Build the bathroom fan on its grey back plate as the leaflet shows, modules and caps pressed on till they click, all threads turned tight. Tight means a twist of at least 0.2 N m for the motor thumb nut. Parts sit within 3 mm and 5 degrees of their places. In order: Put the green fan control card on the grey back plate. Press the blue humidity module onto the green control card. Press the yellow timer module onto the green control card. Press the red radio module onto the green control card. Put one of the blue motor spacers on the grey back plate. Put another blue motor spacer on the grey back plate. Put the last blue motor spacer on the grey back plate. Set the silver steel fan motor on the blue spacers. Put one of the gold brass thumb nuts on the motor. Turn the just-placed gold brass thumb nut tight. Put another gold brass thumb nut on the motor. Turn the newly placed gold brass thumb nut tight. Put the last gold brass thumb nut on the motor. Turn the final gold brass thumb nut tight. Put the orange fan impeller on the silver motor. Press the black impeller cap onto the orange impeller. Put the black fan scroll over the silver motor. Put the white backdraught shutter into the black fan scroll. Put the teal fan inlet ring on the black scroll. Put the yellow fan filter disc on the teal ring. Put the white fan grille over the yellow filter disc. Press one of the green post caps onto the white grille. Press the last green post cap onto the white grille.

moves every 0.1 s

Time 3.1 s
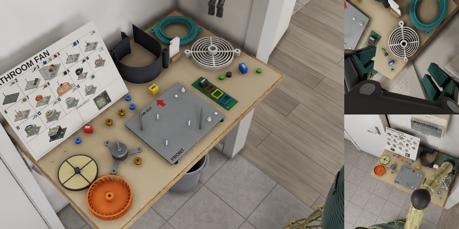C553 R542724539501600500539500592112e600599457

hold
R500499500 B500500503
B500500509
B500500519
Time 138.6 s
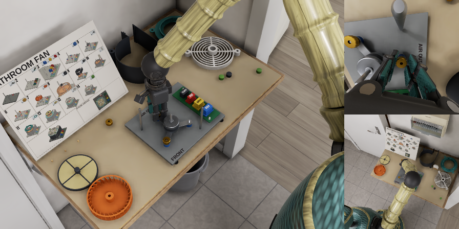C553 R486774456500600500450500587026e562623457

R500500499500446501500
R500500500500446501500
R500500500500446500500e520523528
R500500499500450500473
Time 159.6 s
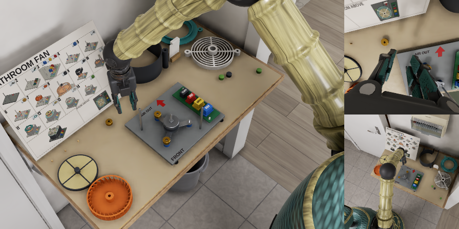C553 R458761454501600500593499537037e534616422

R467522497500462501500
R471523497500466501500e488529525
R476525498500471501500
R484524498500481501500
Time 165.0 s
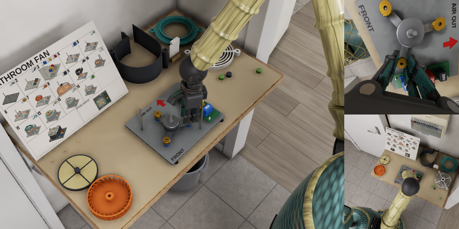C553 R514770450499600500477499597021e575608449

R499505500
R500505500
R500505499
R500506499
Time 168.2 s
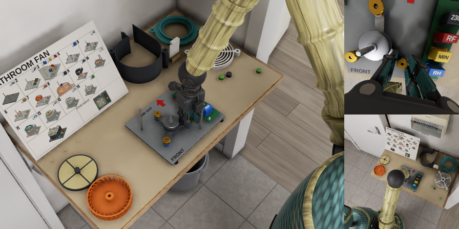C553 R514774449500600500575500566027e557605432

R500499500500448500500
R500500500500446500500e523507529
R500500500501446500500e525509532
R500500500501451500473
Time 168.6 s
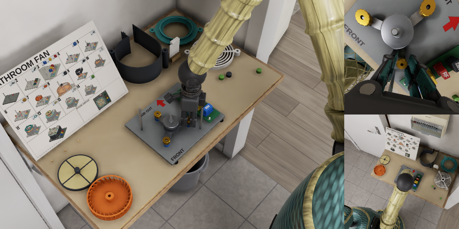C553 R514774450500600500503500600027e567608445

R500500500500470500500
R500500499500494500500
R499499499500523500500
R499499499500545500500
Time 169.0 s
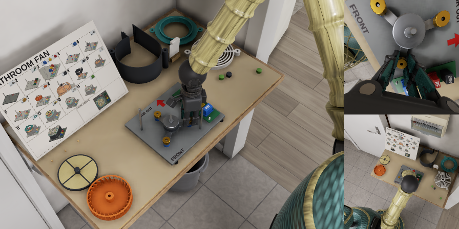C553 R514774450500600500491500600021e569609447

R499499499500553500500
R499499499500554500500
R500499499500555500500
R500499499500551500510
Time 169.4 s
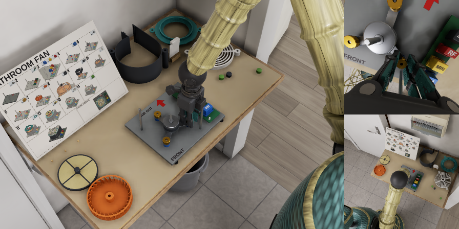C553 R514774450500600500567500574021e558606434

R499499499500530500506
R500499499500505500500
R501500500500478500500e512502514
R501500500500457500500
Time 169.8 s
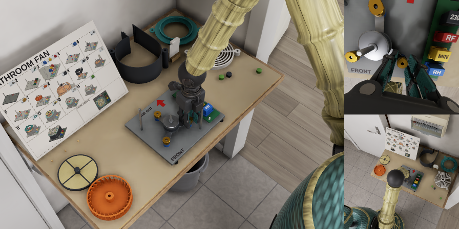C553 R514774449500600500575500566027e557605432

R500500501500447500500
R500500500500446500500
R500500499500446500500
R500500499500450500473
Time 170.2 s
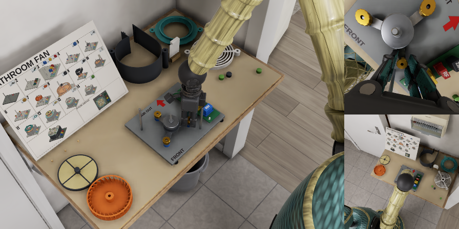C553 R514774449500600500503500600027e568609445

R500500500500470500500
R500500500500495500500
R499500499500523500500
R499500499500544500500
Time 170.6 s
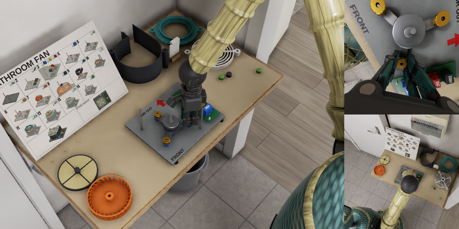C553 R514774450500600500491500600021e569609447

R499500499500553500500e476490470
R499500499500555500500
R500500499500555500500
R500500499500551500510
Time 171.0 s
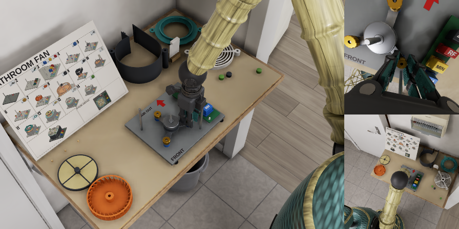C553 R514774450500600500567500575021e559606434

R499500499500531500506
R499500499500506500500
R501500500500478500500
R501500500500456500500e519504525
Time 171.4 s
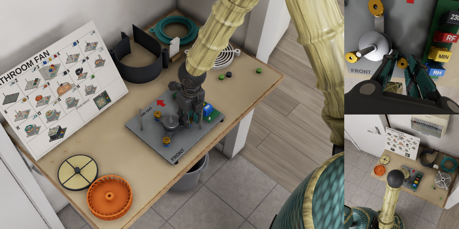C553 R514774449500600500576500566027e557605432

R500499500500447500500
R500499500500446500500
R500500500501446500500
R500500500501450500473
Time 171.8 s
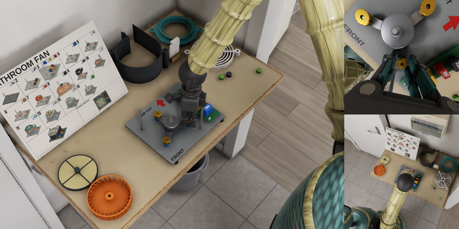C553 R514774450500600500503500600027e567608445

R500500500500470500500
R500500500500495500500
R499500499500523500500e491496489
R499500499500544500500
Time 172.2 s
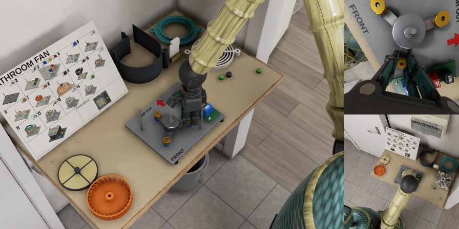C553 R514774450500600500491500600021e569609447

R499500499500553500500
R499500499499555500500
R499500499499555500500
R500500499500551500510
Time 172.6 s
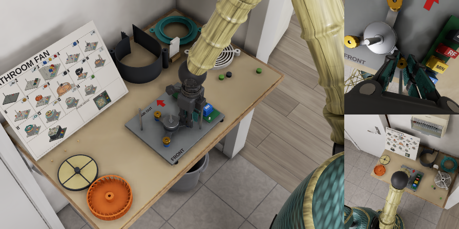C553 R514774450500600500567500574021e559606435

R500500499500531500506
R499500499500506500500
R500500501500478500500
R501500500500456500500
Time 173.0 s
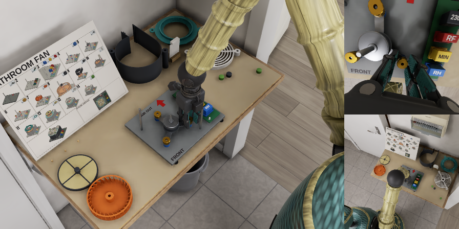C553 R514775450500600500575500566027e557606432

R501500500500447500500e524506530
R500499499500446500500
R500499500500446500500
R500500500500450500473
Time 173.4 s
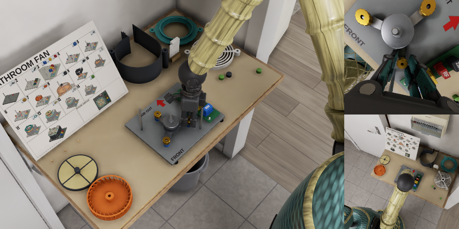C553 R514774450500600500503500600027e568609445

R499500500500470500500
R500500500500495500500
R499500499500523500500
R499500499500544500500e479490474
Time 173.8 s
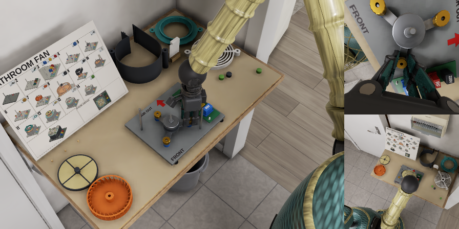C553 R514774450500600500492500600021e569610447

R499500499500553500500
R499500499500555500500
R500500499500555500500
R500500499500551500500e482495477
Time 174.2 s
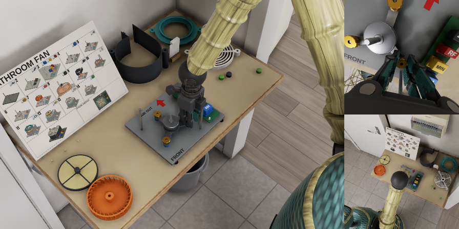C553 R514774450500600500567500575021e559606434

R499500499500531500500
R500500499500511500500
hold
hold
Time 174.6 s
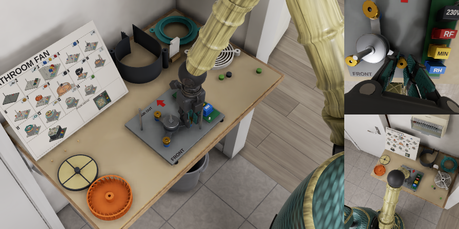C553 R514774450500600500585500553021e556605431

R499500499500499500510
R499500499500495500505
R500500499500476500500
R501500500500456500500
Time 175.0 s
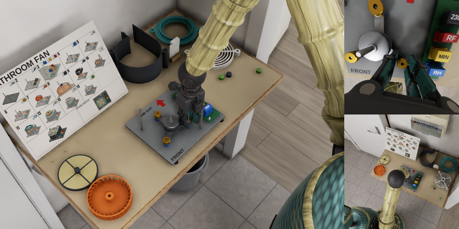C553 R514775449500600500575500566026e558606433

R500500500500447500500
R500500500500446500500
R500499500500446500500
R500499500500451500474e525511531
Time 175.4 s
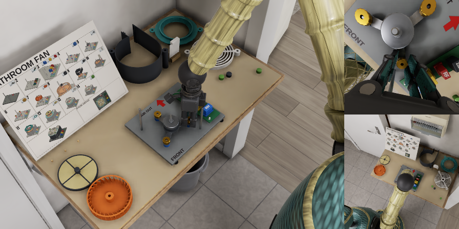C553 R514774450500600500503500600026e568609445

R500500500500470500500
R500500499500494500500
R500500499500523500500
R500500499500545500500e479490474
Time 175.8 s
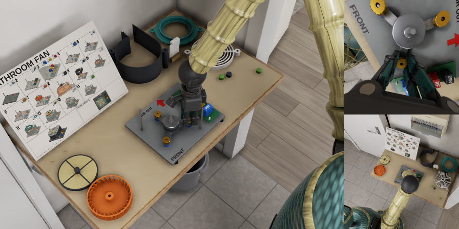C553 R514774450500600500492500600021e570609448

R500500499500553500500
R500500499500554500500
R500500499500554500500
R500500499500550500510
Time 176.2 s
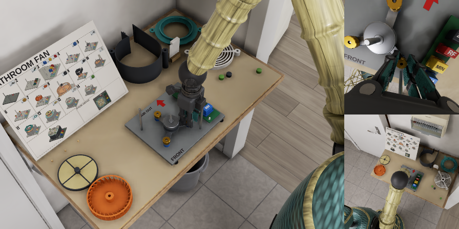C553 R514774450500600500567500574021e559606434

R500500499500531500505
R500500499500506500500
R500500500500477500500e511502515
R500500500500456500500
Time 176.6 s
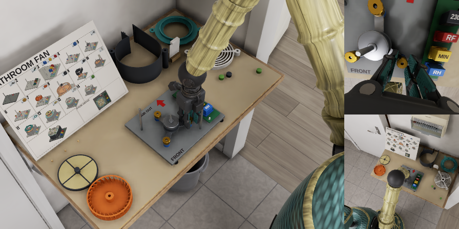C553 R514774449500600500575500566027e558606433

R500500500500448500500
R500500500500446500500
R500500500500446500500
R500500500501450500473
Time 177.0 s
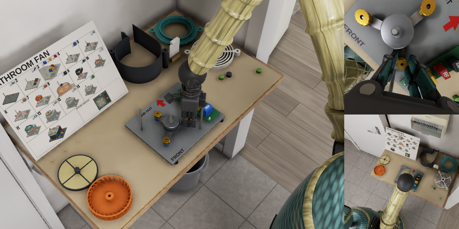C553 R514775450500600500504500600027e568609446

R500500500501470500500e515508518
R500499499500495500500
R500499499499522500500
R500499499500544500500
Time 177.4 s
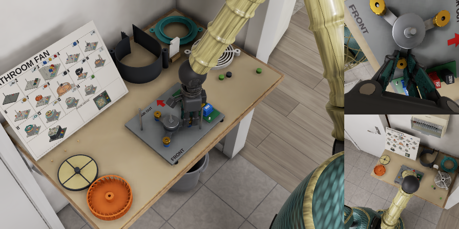C553 R514775450499600500491500600021e570610448

R500499499500553500500
R499499499499555500500
R500499499499555500500
R500499499500550500510
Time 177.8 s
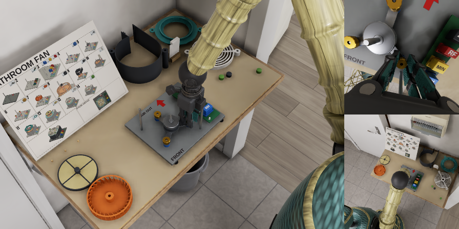C553 R514775450500600500567500574021e559606435

R500499499500530500505
R500499499500506500500
R501500500500478500500
R500500501500456500500e519505526
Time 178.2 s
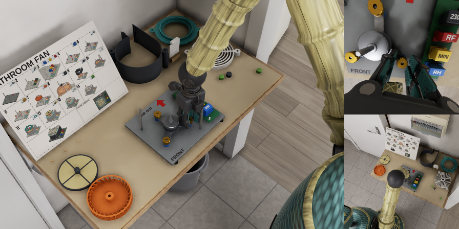C553 R514775449500600501576500565031e557605432

R500500500500447500500
R500500500500446500500
R500500499500446500500
R500500499501450500473
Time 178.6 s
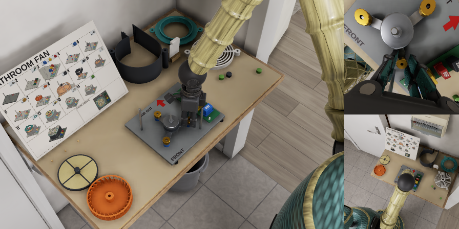C553 R514775450500600500504500600026e568609446

R500500500501470500500
R500500499500495500500
R500500499499522500500
R500500499499544500500e481492477
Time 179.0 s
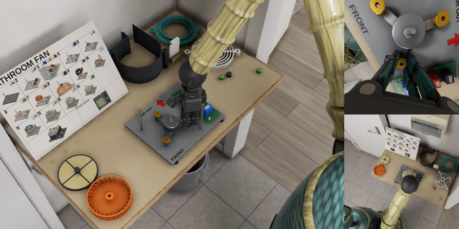C553 R514775450499600500491500600021e569610448

R500500499500553500500
R500500499500554500500
R500500499499554500500
R500500499499550500510e483496478
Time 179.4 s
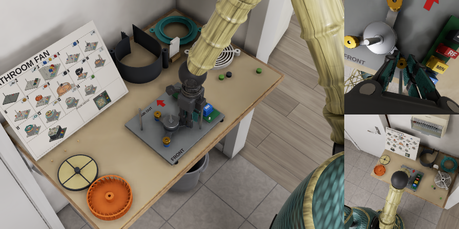C553 R514775450500600500567500574021e559606435

R500500499500531500505
R500500499500506500500
R500499500500478500500
R500500501500456500500e519504524
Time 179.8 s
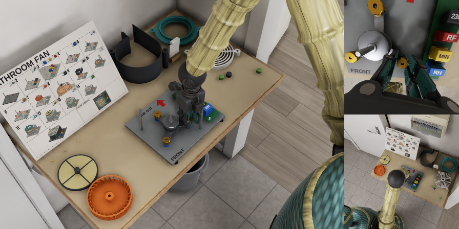C553 R514775449500600500576500565027e558606433

R500500500500447500500
R500500499500446500500
R500499499501446500500
R500500500501450500473e525511531
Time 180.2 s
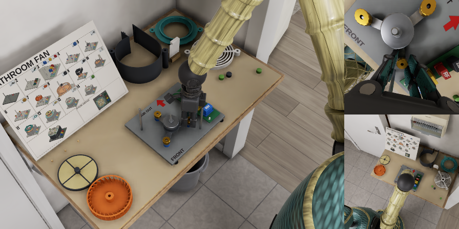C553 R514775450500600500504500600027e568609445

R500500500500470500500
R500500500500495500500
R500500499500522500500
R499500499499544500500
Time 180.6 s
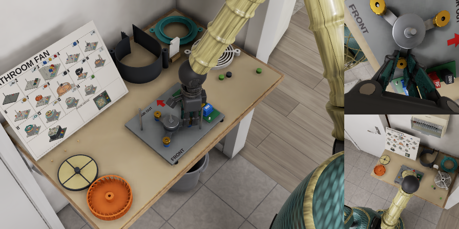C553 R514775450499600500491500600021e570610448

R500500499499553500500
R500500499500555500500
R500500499500555500500
R500500499500551500510
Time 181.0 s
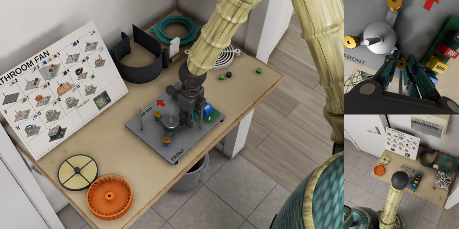C553 R514775450500600500567500574021e559606435

R500500499500531500505
R500500499500505500500
R500500500500477500500
R500500500500456500500e520504525
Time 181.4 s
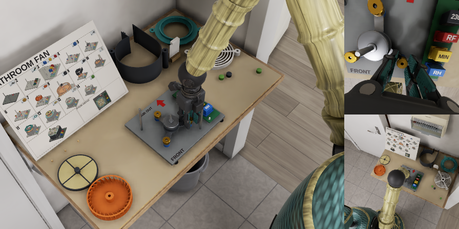C553 R514775449500600500575500566026e557606433

R500500500500448500500
R500500500500446500500
R500499500500446500500
R500499500501450500500
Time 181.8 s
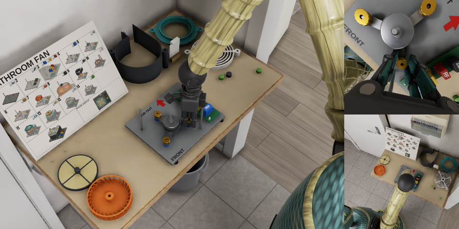C553 R514775450500600500504500600026e568609446

R500500500500469500500
R500500499500490500500
hold
hold
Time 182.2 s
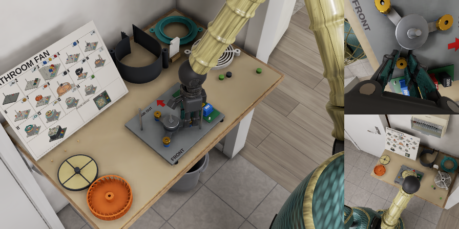C553 R514775450500600500476500597026e572611450

R500500500500501500474
R500500500500505500500
R500500499500524500500e490495488
R500500499500544500500
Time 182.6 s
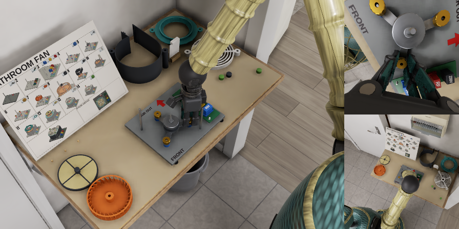C553 R514775450499600500492500600021e570610448

R500500499500552500500
R500500499499554500500
R500500499499554500500
R500500499500550500510
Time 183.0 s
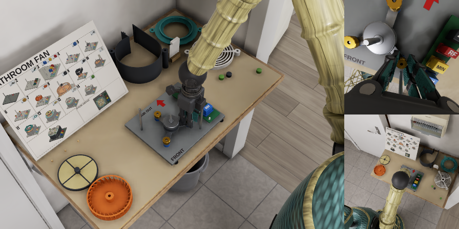C553 R514775450500600500567500574021e559606435

R500500499500530500505
R500500499500506500500
R500500500500478500500
R500500500500456500500
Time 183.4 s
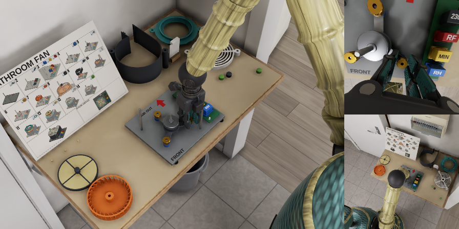C553 R514775449500600500576500565026e558606433

R500499500500447500500e524506530
R500499500500446500500
R500500500500446500500
R500500500501450500473e524512530
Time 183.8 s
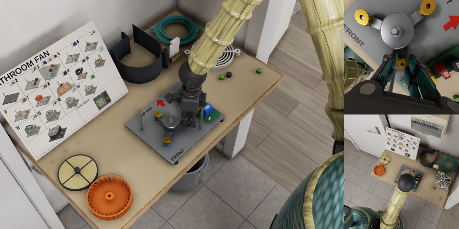C553 R514775450499600500504500600026e568609447

R500500500501470500500
R500500499500494500500
R500500499500522500500
R500500499500544500500
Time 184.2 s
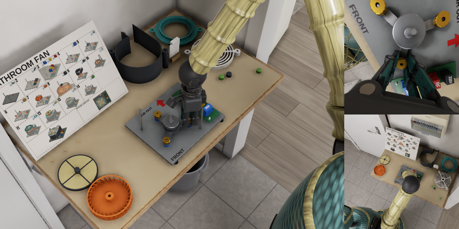C553 R514775450499600500491500600021e570610449

R500500499499554500500
R500500499499556500500
R500500499500555500500
R500500499500551500510
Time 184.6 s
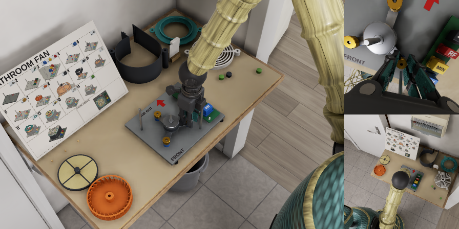C553 R514775450499600500566500575021e559606435

R500500499500531500505
R500500499500506500500
R501500500500478500500e511502513
R501500500500457499500
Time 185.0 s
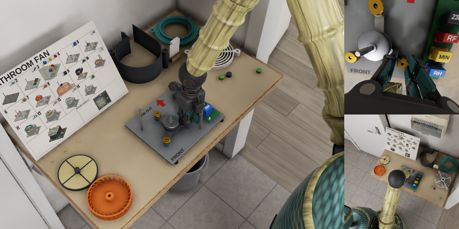C553 R514775449499600500575500566027e558606434

R500499500500448499500
R499499500500446500500
R500500500500446500500e526511532
R501500500501450500473
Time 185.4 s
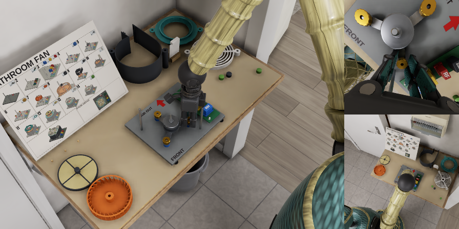C553 R514775450500600500503500600027e568610447

R500500500500470500500
R499500499500495500500
R499500499500522500500e490495489
R499500499500544500500
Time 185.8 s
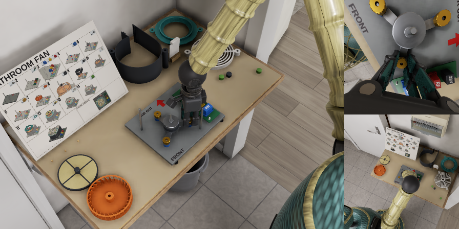C553 R514775450500600500491500600021e570610449

R499500499500553501500
R499500499500555501500
R499500499500555500500
R499499499500550500510
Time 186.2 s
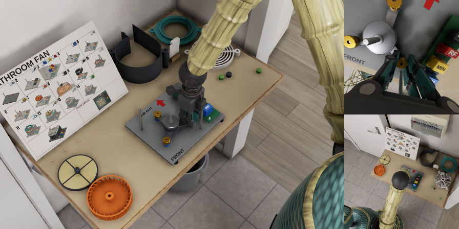C553 R514775450500600500567500574021e559606436

R499499499500530500505e491498488
R499499499500506500500
R501500500500478500500
R500500500500456500500
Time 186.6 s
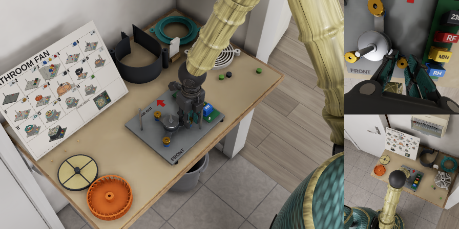C553 R514775449500600500575500566026e559606434

R500500500500448500500
R500500500500446500500
R500500500501446500500
R500500500501450500474e524512530
